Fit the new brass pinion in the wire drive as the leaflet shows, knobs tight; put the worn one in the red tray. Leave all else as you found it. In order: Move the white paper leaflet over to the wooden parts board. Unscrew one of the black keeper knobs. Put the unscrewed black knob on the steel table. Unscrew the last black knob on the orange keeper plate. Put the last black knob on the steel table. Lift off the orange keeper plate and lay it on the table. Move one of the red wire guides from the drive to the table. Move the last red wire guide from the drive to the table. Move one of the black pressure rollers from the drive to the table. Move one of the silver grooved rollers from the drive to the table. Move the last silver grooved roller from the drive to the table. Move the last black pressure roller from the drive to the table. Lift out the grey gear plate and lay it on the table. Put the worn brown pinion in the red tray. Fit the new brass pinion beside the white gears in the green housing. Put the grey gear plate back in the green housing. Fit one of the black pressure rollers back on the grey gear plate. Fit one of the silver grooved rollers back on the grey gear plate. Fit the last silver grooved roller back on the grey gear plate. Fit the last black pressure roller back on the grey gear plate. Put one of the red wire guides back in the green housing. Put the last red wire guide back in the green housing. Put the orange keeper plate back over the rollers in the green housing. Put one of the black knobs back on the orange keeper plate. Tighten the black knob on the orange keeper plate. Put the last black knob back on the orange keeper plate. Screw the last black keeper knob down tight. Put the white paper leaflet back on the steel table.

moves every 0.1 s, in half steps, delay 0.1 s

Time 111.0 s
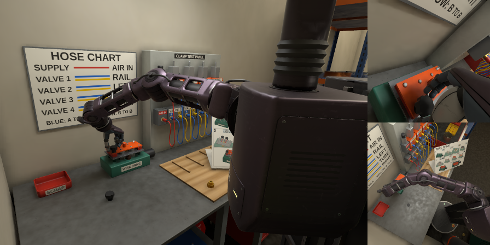C517 R428593452500600500544500590040t513513605i520565605m506566605r492534555l482533550e480521420

Rt500504500i500495500m500495500
Rt500504500i500495500m500495500
R502498496t500504500i500495500m500495500
Rt500501500i500499500m500499500
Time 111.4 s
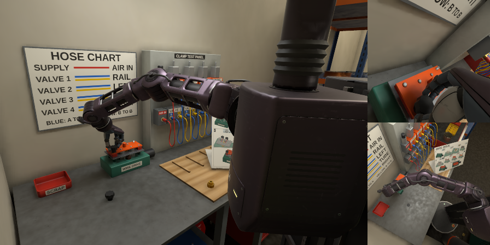C517 R428593452500600500544500590027t513519605i520559606m506559606r492534555l482533550e480521420

Rt501508498i500496499m499496499r500500499l501500499
Rt501515496i499493498m499493497r500500498l501500498
Rt501520494i499490497m499491496
R503498498500496500500m500491496r500500497l500500498
R503496498500490500500i499489497m500490496l500500498
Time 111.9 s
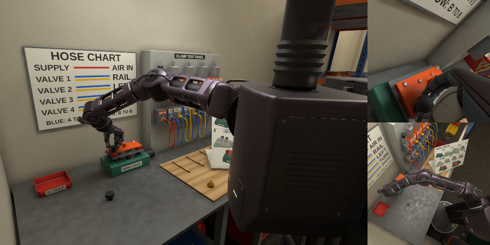C517 R428593452500600500544500590024t513521604i520558605m505558605r492534554l483533548e480521420

R503496498500482500500r500500498
R503496498500470500500m500490497r500500498l501500498
R503498498500454500500r500500498
R503498498500436500500e554492549
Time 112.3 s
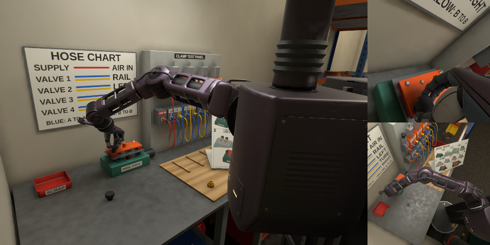C517 R428593452501600500529500596024t513521604i521557605m505558605r492533551l483533546e482519422

R502500496498414501500r500500498l500500498e580516570
R502500496498398501500e600534578
R502498496498390501500e601540569
R503498498501390502500
